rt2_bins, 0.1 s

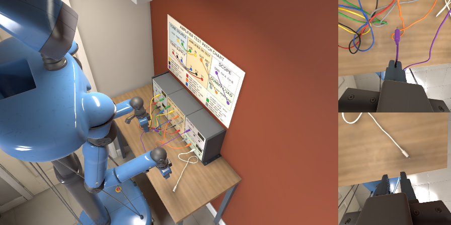R 314 -260 151, 14 0 -99, -1 -100 0, 26. L 360 49 174, 10 -16 -98, -23 -96 13, 3. Base. Camera 22 -781 1318, 35 57 -74, 85 -52 0

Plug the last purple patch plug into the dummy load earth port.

0 128 128 128 128 128 128 185 127 117 123 130 129 112 255 128 128 128
